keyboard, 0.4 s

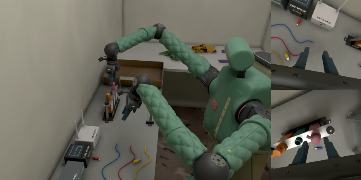R -143 767 1458, 0 100 0, 26 0 96, 42. L -52 744 1041, -42 91 5, -2 -7 100, 37. Camera 948, 0 50 87, 100 0 0

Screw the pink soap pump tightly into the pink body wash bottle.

R> f25 q43
